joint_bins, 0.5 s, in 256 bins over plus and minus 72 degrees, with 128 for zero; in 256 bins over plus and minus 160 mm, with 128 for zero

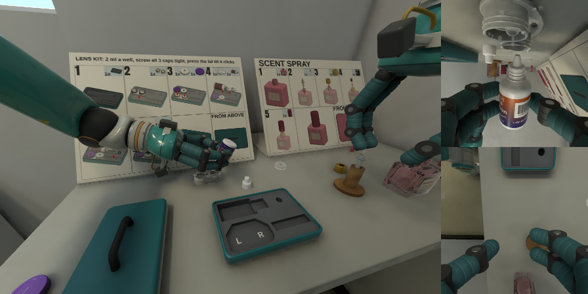R joints 102 100 -87 142 96 -75 60, 313 -289 131, -1 0 -100, 100 6 -1, 32, tips 0 -25 145, 12 24 147, -12 24 147. L joints 108 35 -127 83 -127 -46 121, 467 -95 66, -13 -95 -27, 99 -14 0, 26, tips 0 22 145, 12 -21 146, -12 -21 146. Torso joints 445. Base. Head -14 26. Camera 194 -23 216, 87 -22 -44, -25 -97 0

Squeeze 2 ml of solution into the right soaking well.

128 128 128 128 128 128 128 65 128 128 128 128 128 128 128 128 128 128 128 128 128 128 128 128 23 128 128 128 128 128 128 128 128 128 128 128 128 128 128 128
